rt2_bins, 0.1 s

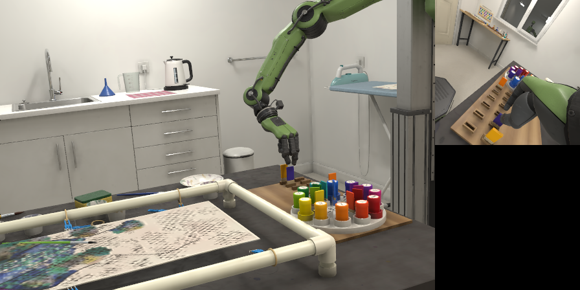R 18 -564 89, 8 9 -99, 95 30 11, 3, tips 15 33 125, 16 58 126, 6 44 74, -10 41 66. Base. Camera 1370 -1036 450, -96 18 -21, 20 98 -7

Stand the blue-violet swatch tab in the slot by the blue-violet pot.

0 128 128 124 125 128 126 255 128 130 128 128 127 128 128 128 128 128 128 128 128 128 128
